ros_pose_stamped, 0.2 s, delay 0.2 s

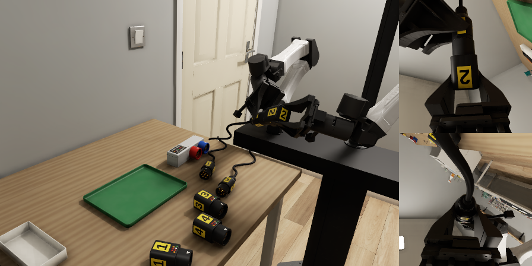R 348 -243 1014, 75 60 -27, -65 61 -46, 40. L 385 -173 1060, 37 -91 19, 64 10 -76, 49. Camera 1228 148 1385, -74 -53 -41, -59 80 4
right_pose: {position: {x: 0.3475, y: -0.2426, z: 1.0143}, orientation: {x: -0.439, y: 0.663, z: 0.055, w: 0.603}}
right_gripper: {position: 0.0402}
left_pose: {position: {x: 0.3854, y: -0.1734, z: 1.0598}, orientation: {x: 0.097, y: 0.628, z: -0.664, w: 0.394}}
left_gripper: {position: 0.0494}

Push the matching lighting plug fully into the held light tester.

right_pose: {position: {x: 0.3459, y: -0.2440, z: 1.0088}, orientation: {x: -0.440, y: 0.670, z: 0.055, w: 0.595}}
right_gripper: {position: 0.0302}
left_pose: {position: {x: 0.3849, y: -0.1749, z: 1.0535}, orientation: {x: 0.093, y: 0.633, z: -0.664, w: 0.388}}
left_gripper: {position: 0.0394}
